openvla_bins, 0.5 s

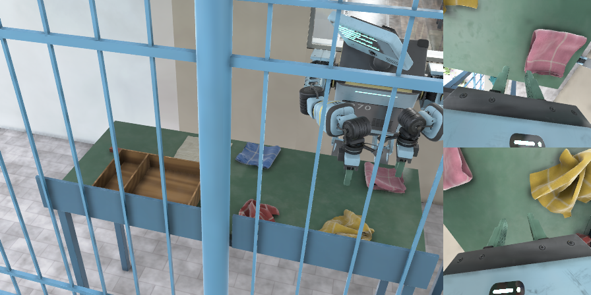R 446 106 1664, 0 82 57, -19 56 -80, 43. L 638 82 1686, 0 82 57, 27 -55 79, 34. Base. Camera 1170, 0 -82 -58

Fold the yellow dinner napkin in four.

128 128 128 128 128 128 101 128 128 128 128 128 128 79 147 114 129
